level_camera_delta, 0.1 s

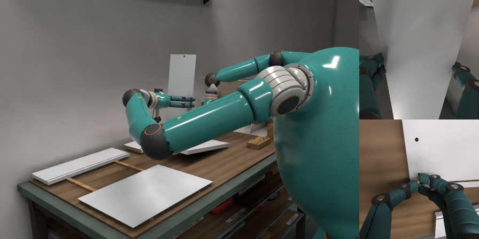R 120 412 1446, -10 99 -13, -65 -16 -74, 0, tips 0 -10 144, 12 7 146, -12 5 145. L -10 228 1244, 63 17 76, -77 -1 64, 110, tips 0 65 146, 12 -63 147, -12 -63 147. Base. Camera 480, -1 24 97, 100 3 0

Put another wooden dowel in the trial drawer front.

R499505497499500500500t500501499i500498499m500500500 L500499500500500500485t500461500i500535501m500533501 B500500500
